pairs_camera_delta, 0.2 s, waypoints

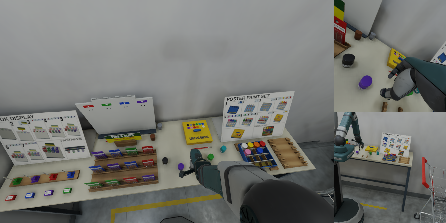R 126 268 739, -8 61 79, 12 -78 62, 22, tips 15 21 125, 15 72 126, 6 44 74. Base. Head 83 52. Camera 825, 0 -62 -78

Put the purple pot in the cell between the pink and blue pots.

position x=-40 y=+5 z=-4 rotation rx=+0.0 ry=-2.9 rz=-2.8 grip=-1 thumb thumb_x=+1 thumb_y=+0 thumb_z=+0 index index_x=+0 index_y=-1 index_z=+0 middle middle_x=+0 middle_y=+0 middle_z=+0 | base forward=+0 left=+0 turn_left=+0.0
